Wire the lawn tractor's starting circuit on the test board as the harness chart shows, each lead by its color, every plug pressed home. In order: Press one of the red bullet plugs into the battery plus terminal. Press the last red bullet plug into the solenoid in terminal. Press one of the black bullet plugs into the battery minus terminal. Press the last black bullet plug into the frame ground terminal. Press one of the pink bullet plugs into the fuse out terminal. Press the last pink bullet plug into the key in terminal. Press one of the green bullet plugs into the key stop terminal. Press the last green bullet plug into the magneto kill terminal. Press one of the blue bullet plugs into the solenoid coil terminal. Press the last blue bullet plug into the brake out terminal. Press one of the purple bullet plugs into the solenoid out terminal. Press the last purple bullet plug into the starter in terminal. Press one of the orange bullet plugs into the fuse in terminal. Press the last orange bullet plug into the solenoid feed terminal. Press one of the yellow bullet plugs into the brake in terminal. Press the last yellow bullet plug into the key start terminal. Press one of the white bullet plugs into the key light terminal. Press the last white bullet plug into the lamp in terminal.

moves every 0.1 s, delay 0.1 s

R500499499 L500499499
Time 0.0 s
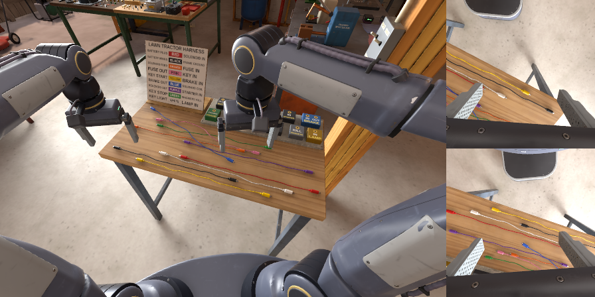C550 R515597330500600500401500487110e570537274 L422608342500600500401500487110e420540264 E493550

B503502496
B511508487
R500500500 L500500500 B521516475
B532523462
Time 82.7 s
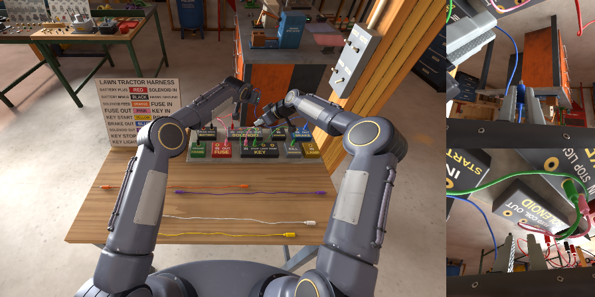C549 R537652419455579541433500426018e580581322 L531629433539561569413501549011e464586327 E500549

R488516508
R487517509499501499500 L499499499
R489516508
R492513506500501499500
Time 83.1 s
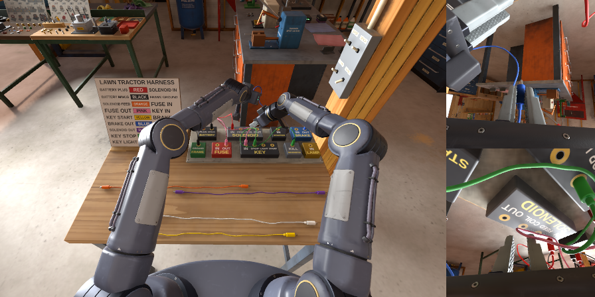C549 R532659423456580540432500426018e574588327 L532628434540558571413500549011e464587327 E500549

R494510504
R495506502500500499500
R497505501
hold
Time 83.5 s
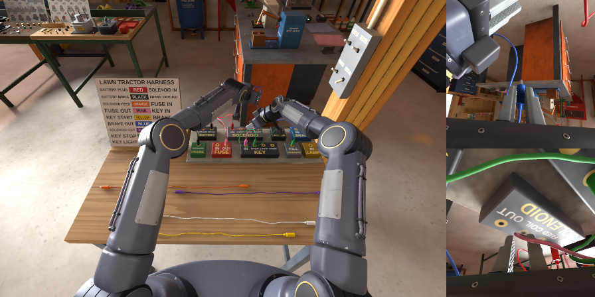C549 R530663425457581540432500427018e572591328 L532629434540558571413500549011e464586327 E500549

hold
hold
R499499499
hold
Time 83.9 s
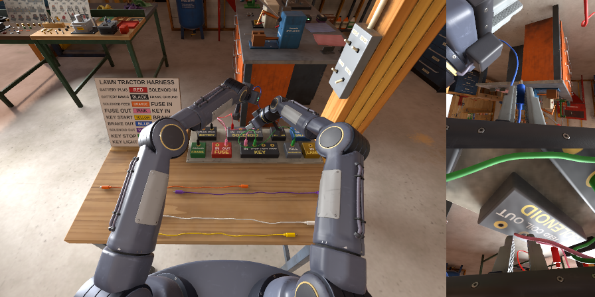C549 R530664425457581540432500427018e572591329 L532628434540558571413500549011e464586327 E500549

hold
hold
hold
R500500499
R500501499
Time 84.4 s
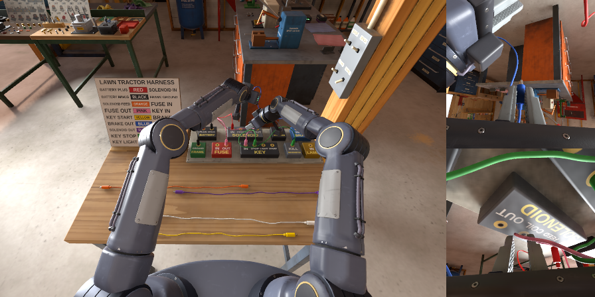C549 R530664425457581540432500427018e572591329 L532629434540558571413500549011e464586327 E500549

hold
hold
R499500499500500500482
hold
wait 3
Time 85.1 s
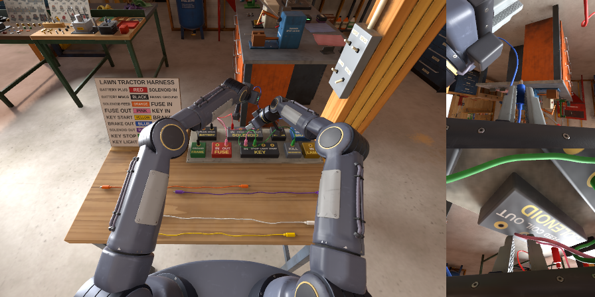C549 R530664425457581540432500427009e572592329 L532629434540558571413500549011e464587327 E500549

hold
hold
hold
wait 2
R501498495500498500500
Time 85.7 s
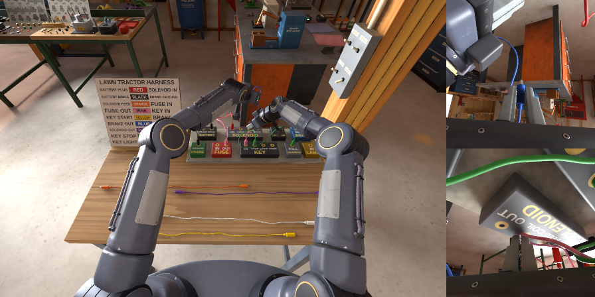C549 R530664425457581540432500427001e572591329 L532629434540558571413500549011e464587327 E500549

R504496491500496500500 L499499498
R510494488500494500500 L499502496499500500500
R513493484500491500500 L499505494497500501500
R517495482500490500500 L498510491495500503500
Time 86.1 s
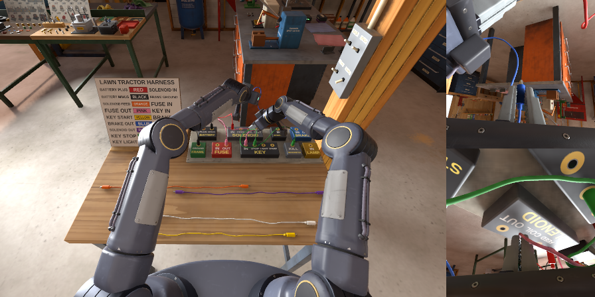C549 R534662421454581536439500421001e577590326 L531630433539560570413501549011e464586327 E500549

R517498481500489500500 L498513489494500504500
R516499482500490500500 L497517487493500504500
R513500484500491500500 L497522485492500504500
R508500490500494500500 L496529484491500505500
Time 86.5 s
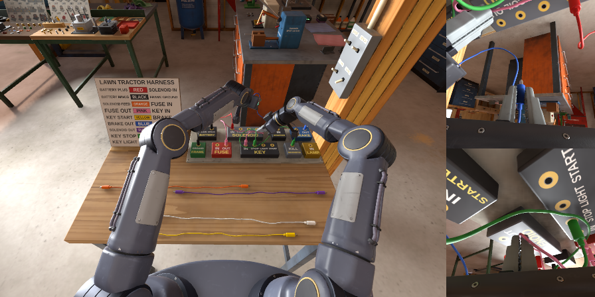C549 R541662413449581529451500413001e585589323 L531638429536569563413500549011e465587327 E500549

L496535484492500505500
L497536487495500503500
R499498499 L498534491497500501500
L498526494
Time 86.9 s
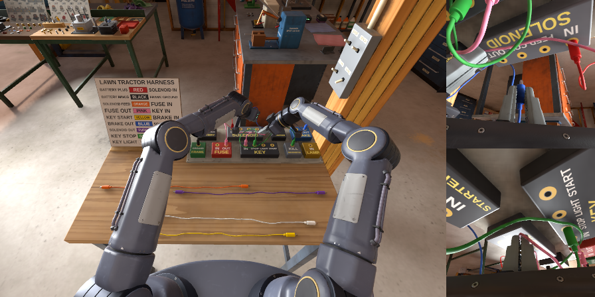C549 R542662413448581528453500412001e585590323 L530653424532576556413501549011e466590328 E500549

L499518496
L499509497
L499502498
hold
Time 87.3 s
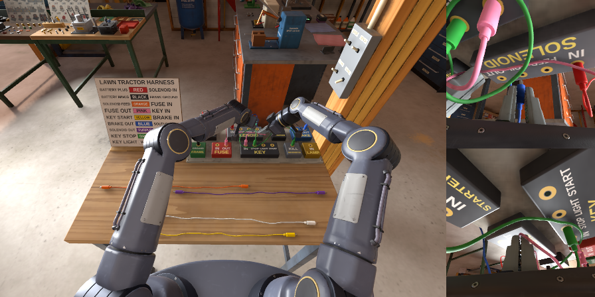C549 R542662413448581528453500412001e585589323 L530658423532576556413501549011e465591329 E500549

hold
L499501499
L499504499501500501500
L499506499
L499507498
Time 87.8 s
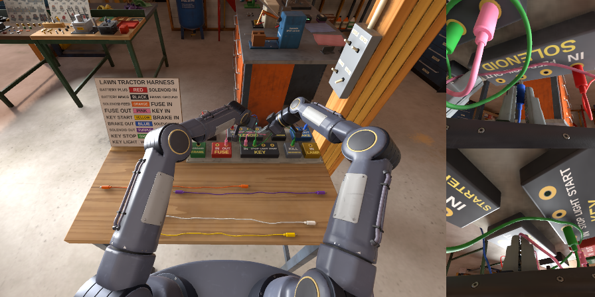C549 R542662413448581528453500412001e585589323 L530660423532576557413500549011e466592329 E500549

L499508499
L499510499
L499514499
L499517499
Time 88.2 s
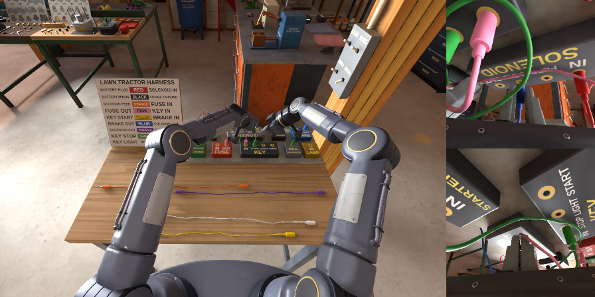C549 R542662413448581528453500412001e585590324 L530662423532575558413500549011e466593330 E500549

L499516499
L499511499
L499505499
L499499499
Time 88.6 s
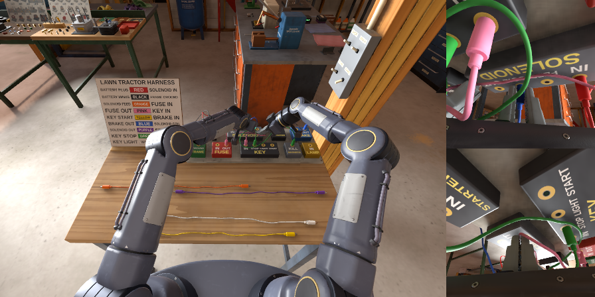C549 R542662413448581528453500412001e585590324 L530663423532575558413500549011e466594330 E500549

L499498499
hold
hold
hold
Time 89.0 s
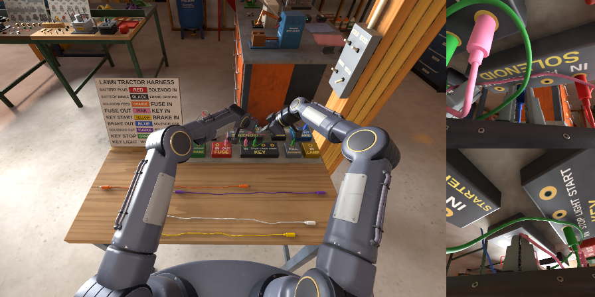C549 R542662413448581528453500412001e585590323 L530663423532576557413500549011e466594329 E500549

hold
hold
R499499499500500500521 L499497499500500500511
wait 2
L499499498
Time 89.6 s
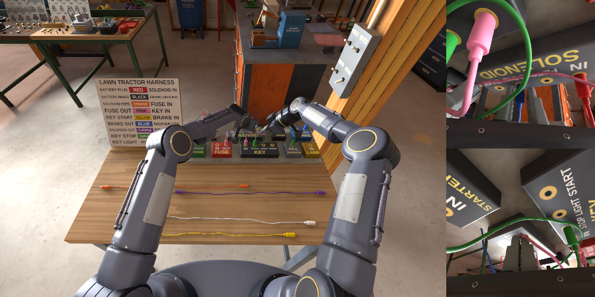C549 R542662413448581527453500412001e585590323 L530662423532576557413500549022e466593329 E500549

hold
hold
hold
hold
R499497499 L498497497
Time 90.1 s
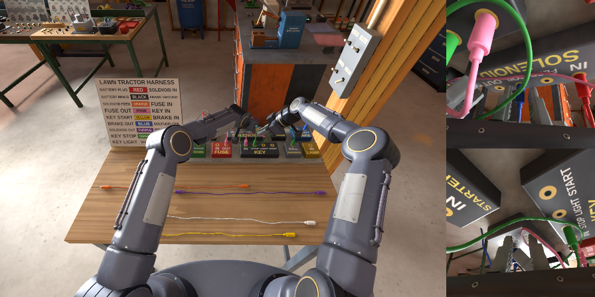C549 R542662413448581527453500412022e585590323 L530663423532576557413500549022e466593329 E500549

R499493499 L496494495
R500484498500500499500 L494487490500501500500
R503474496500499497500 L491478485499502502500
R509467492499498495500 L488471480498504505500e484477493
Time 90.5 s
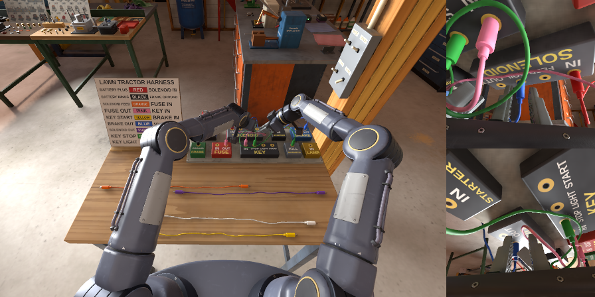C549 R543656412450582527454501411022e585586322 L528658419531577556414499550022e463587327 E500549

R516462488498497493500 L486466476496507508500
R518465483497496490500 L483468473494509510500
R519473477497495488500 L480474470493510511500
R518485471497495488500 L477483467493511513500
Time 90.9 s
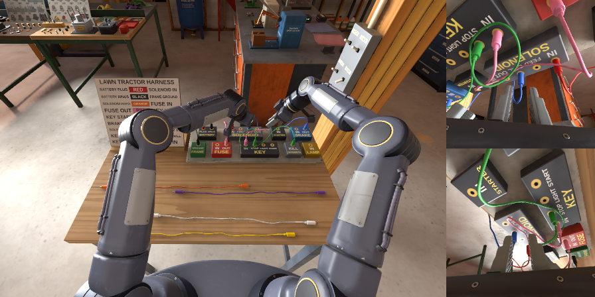C549 R551642406460589522459504409022e584575316 L521645408527585546421492561022e456575323 E500549

R516492467497495488500 L475490464493512513500
R515496465496495487500 L474494463493512513500
R515497464496495487500 L473495463492511514500
R515498464496494487500 L473495462492511514500
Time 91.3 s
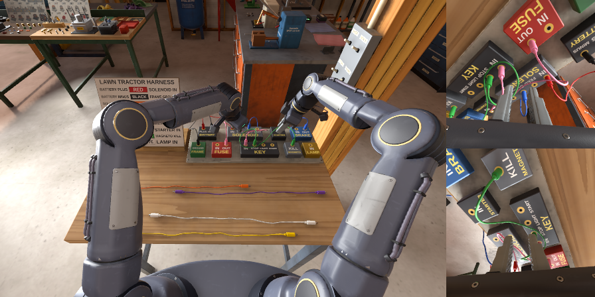C549 R558640392476596515467506406022e584564307 L511641393516593534435484574022e449567318 E500549

R516497464497494487500 L473495462492512514500
R515496465497495487500 L473495464493512513500
R515497465496495486500 L472495463492512513500
R515499466496495487500 L472498464492511513500
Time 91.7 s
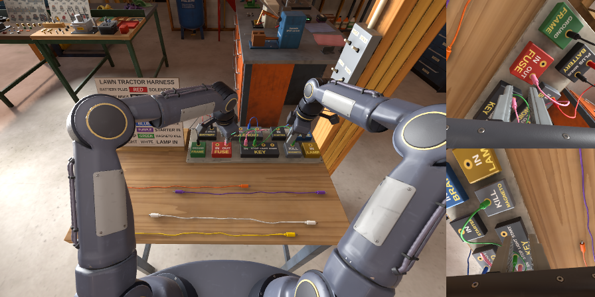C549 R565639377495599509476508403022e583555298 L499639378502598522452482586022e444560312 E500549

R516503467496495487500 L472502466493511514500
R516508469496495487500 L472507469493512514500e492495495
R517513472497495487500 L472513471492512513500
R517516473497495487500 L470517472492511513500
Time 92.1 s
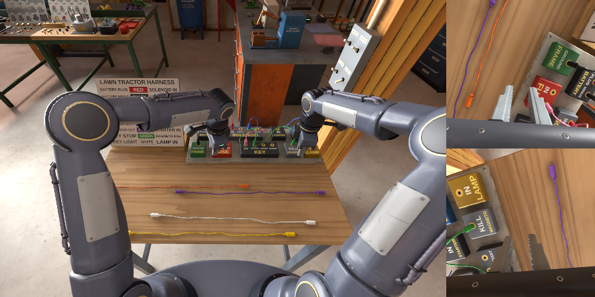C549 R573643364513599505485507401022e581550292 L487643364486598512472484595022e441557309 E500549

R518517472496495487500 L470518471493511513500
R518517472496495487500 L470518471493511513500
R517517473497495487500 L470517472493511513500
R517517474497495488500 L471517474493511513500
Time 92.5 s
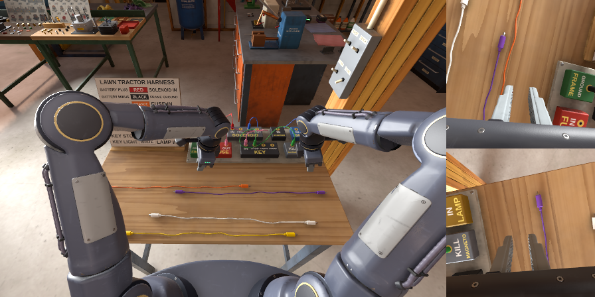C549 R581651352532595502493504400022e580549291 L475651352468595506491491599022e439556307 E500549

R516516475497495488500e499502503 L472516474493511513500
R513513479497496490500 L477513479495509511500
R509509484498498493500 L484509485497506507500
R505505491499499496500 L491505491498503504500
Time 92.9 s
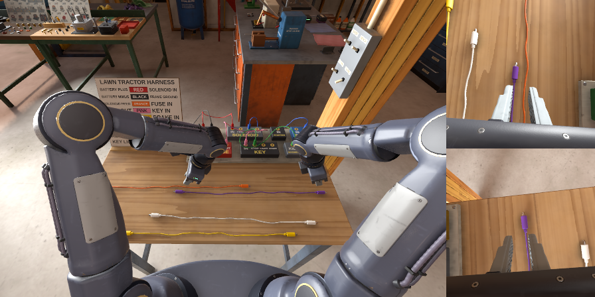C549 R587657344545589501500501400022e579549291 L465656343454589504505498600022e440556307 E500549

hold
L499500498
hold
hold
hold
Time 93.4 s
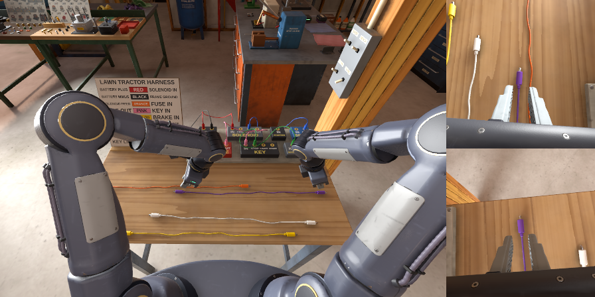C549 R587657343547588500500500400022e579549292 L464657342453588503506500600022e440556307 E500549

hold
R500500499 L501500500
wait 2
R500499499
hold
R500500499500500499500 L499500499
R503504499500500496500 L496504499500500503500
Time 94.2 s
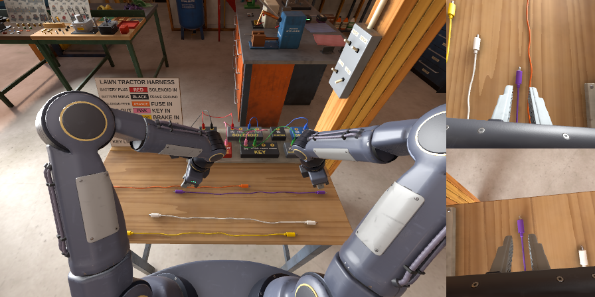C549 R588658343547588500500500400022e579549292 L464657343453588503506500600022e440556308 E500549

R506508499500499493500 L493508499500500507500
R510513499500499489500 L490514499501500512500
R512517499500499485500 L487518499501500515500
R513519499500500484500 L486519499501500515500
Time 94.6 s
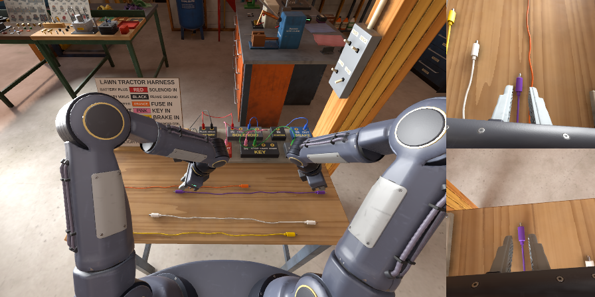C549 R592663343560580501501500400022e575553300 L460663342440580503506500600022e447561313 E500549

R511518499500500485500 L487519499501499515500
R508517499500499487500 L491518498501499513500
R504515499501499490500 L495516499501500509500
R502512499501499493500 L497512499501500506500
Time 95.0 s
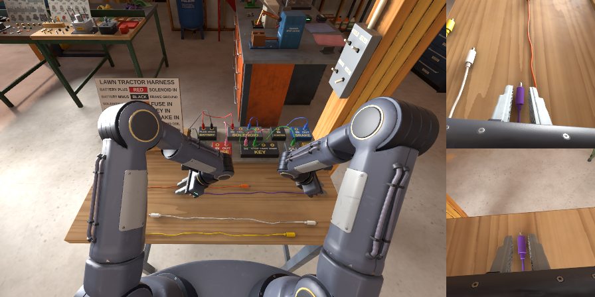C549 R596671343575567501502500400022e569562312 L456671342426567504505500600022e457569319 E500549

R500507499500500496500 L499508499500500504500
R500504499 L500504498500500502500
R499501499 L500501499
hold
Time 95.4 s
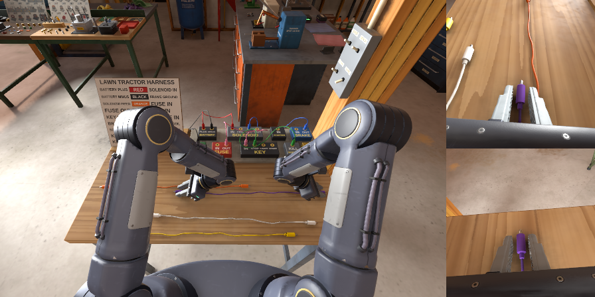C549 R596674343577564501502500400022e567564315 L456674342423564503505500600022e460572321 E500549

hold
R500499499500500500478 L500499499500500500478
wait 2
L499500499
hold
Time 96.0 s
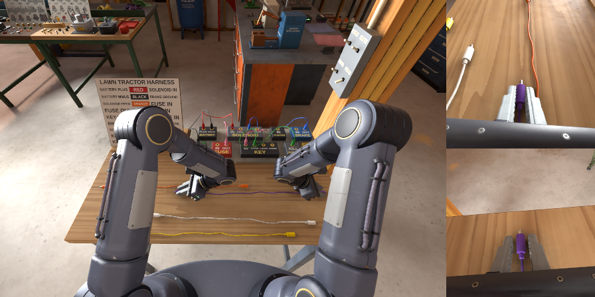C549 R596674343577564501502500400012e567564315 L456673342423564503505500600012e460572321 E500549

hold
hold
hold
R499493499501501502500 L500494499501499498500
R499485500503502504500 L501486500503497495500e487489494
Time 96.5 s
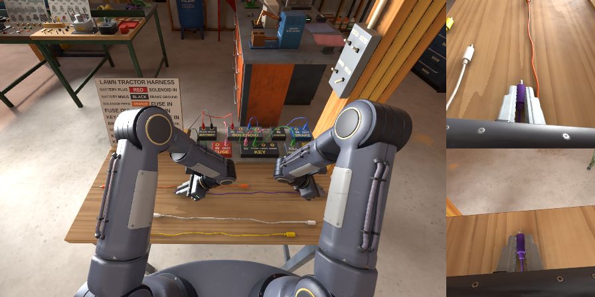C549 R596673343576565501501501400011e567563314 L456673342424565503504500600011e459571320 E500549

R497476504505504508500 L506476504505495492500e482483489
R495470509506506511500 L513469509506493490500
R492468515507508513500 L522467515508491487500
R490469520508508513500 L528469520509490486500
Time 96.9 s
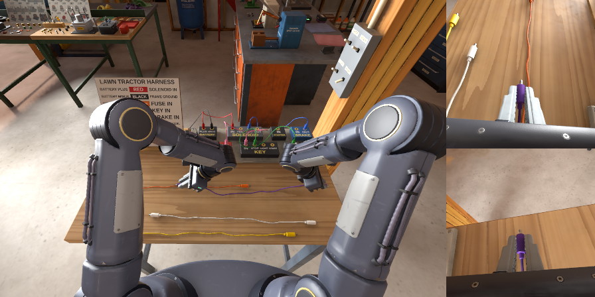C549 R594661347566575501492509401011e573554303 L462661346434575503493490599011e452563315 E500549

R489468523508508514500 L532469523509490486500
R488468523508509515500 L533468523509491486500
R488469523509509515500 L533468523509491486500
R488468524509508514500 L533468523509490485500
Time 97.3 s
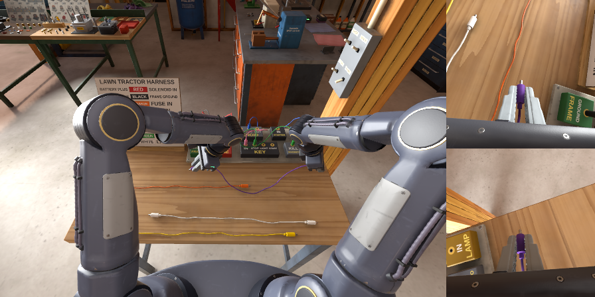C549 R589647357548588504476517404011e577549294 L477647357451587505476480595011e451558311 E500549

R488468524508508514500 L532469523509490485500
R488469524508509514500 L532469524509491486500
R488473526509509515500 L533473526510491486500
R488479529509508515500 L534480528510491485500
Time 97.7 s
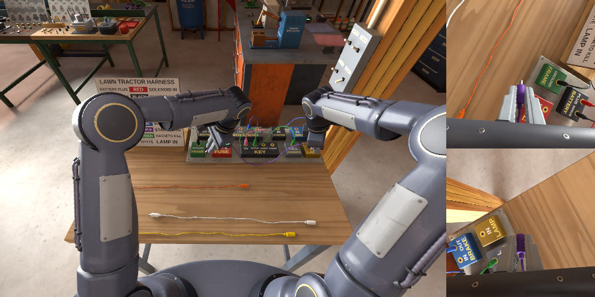C549 R584634369529595510460522411011e579548291 L491634368469594512457475587011e453558310 E500549

R488488532509508514500 L535488532509490485500
R487495536509508514500 L535495535509490485500
R487499538509509514500 L535499538510490485500
R488500537509509515500 L534500537510491486500e515520515
